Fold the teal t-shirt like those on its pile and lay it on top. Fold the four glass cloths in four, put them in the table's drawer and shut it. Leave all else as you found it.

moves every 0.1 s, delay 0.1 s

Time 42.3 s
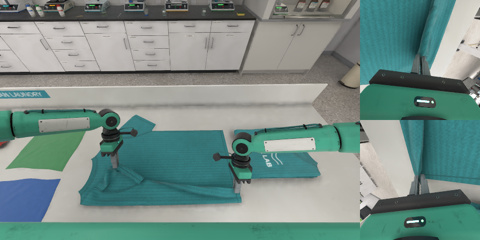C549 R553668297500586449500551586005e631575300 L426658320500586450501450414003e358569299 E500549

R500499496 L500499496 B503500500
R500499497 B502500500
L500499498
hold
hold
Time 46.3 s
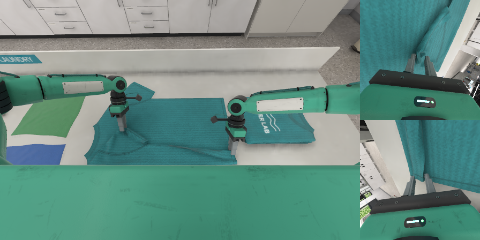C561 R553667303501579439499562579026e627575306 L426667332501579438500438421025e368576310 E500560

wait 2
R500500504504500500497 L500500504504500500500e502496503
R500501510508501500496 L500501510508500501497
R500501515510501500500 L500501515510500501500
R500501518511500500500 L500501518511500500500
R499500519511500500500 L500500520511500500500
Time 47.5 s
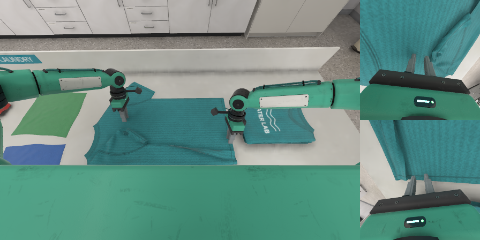C561 R553668318500592462499538592022e628570307 L426668347500592462501462408022e367572310 E500560

R500492515505500500500 L500493513505500500500
R500491514505500500500 L500491513505500500500
R500489514505500500500 L500488512505500500500e501490503
R500486514505500500503 L500486511505500500504e501490503
R500484513505500500500 L500484510505500500500
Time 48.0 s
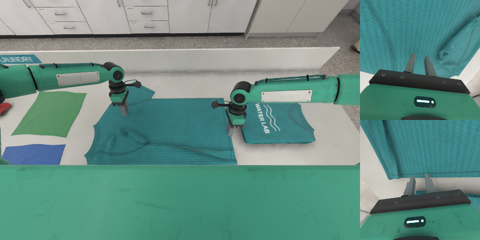C561 R553664326500595470499530595026e628568307 L426664354500595470501470405025e367569311 E500560

R500484511505500500500 L500484509505500500500
R500487508504500500500 L499487506504500500500
R501490505503500500500 L500490503503500500500
R500494503 L500494501
hold
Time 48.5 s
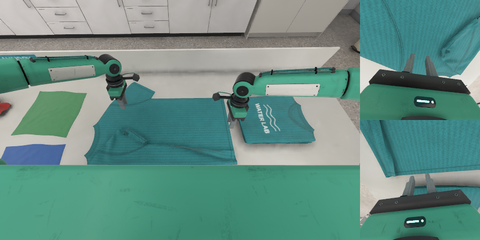C561 R553656333500598479499521598029e630564306 L426656359500598479501479402029e366565310 E500560

hold
hold
R500500493501500500500 L501499494501496501503
R500500487502500500495 L501499488502492501505
R500499482503500500500e505498495 L501499482503489501500
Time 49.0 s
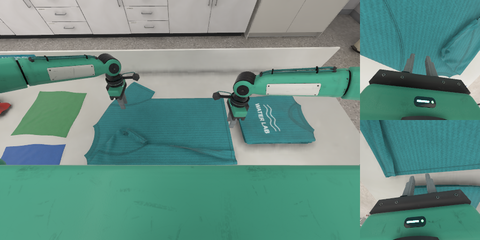C561 R553656332500598480499520598029e630563306 L426656359500598480503480402033e365565309 E500560

R500499479504500500496e506497494 L501500478504486502504
R500500477505500500500 L502500476504484502500
R500501476504500500496 L502500476504484501503
R500501476504500500500 L502501476504484502500
R500501477504500500496 L503501477504484502503e492498491
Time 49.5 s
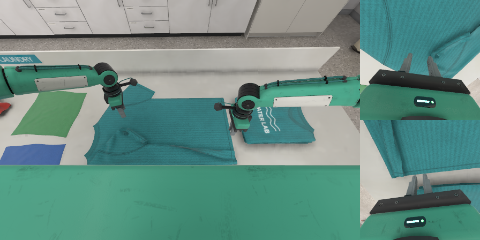C561 R553656321500599487499513599016e634563301 L427656348502599487530487405041e358564303 E500560

R500501476504500500500 L503501477504484502500
R500502476504500500497 L503501476504484501503
R499502476504500500500 L503502475504485501500
R499502475504500500500 L503502476504484502504
R500503474504500500500 L503502475503484502500
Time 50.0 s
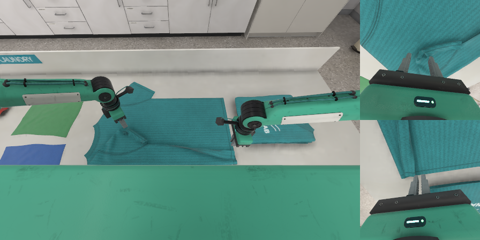C560 R553657309500600495499505600008e637566297 L428657335501600496558496418047e353565296 E500560

R500503474504500500492e502506495 L504503474503484501505
R499506471e499508498 L506507472502484501500
R499510470 L507512470500484501503
R499515477 L506516477500486500500
R500518486 L504519486500489500500e503511502
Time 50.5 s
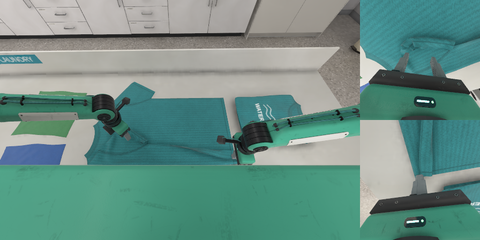C560 R552661294500600500499500600000e639571294 L431661321499600500580501440059e351569293 E500560

R500518493 L502519493500494500500e504508504
R500515498 L500516497500498500500
R500508500 L500509499
L500502499
hold
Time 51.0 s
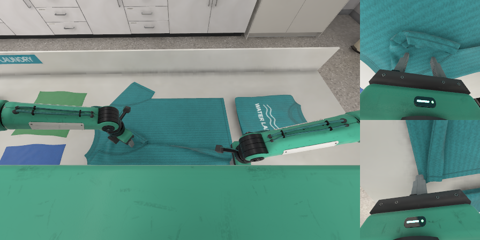C560 R552669290500600500499500600000e637576294 L432670317499600500586501449059e352574293 E500560

hold
R500499499
hold
hold
hold
hold
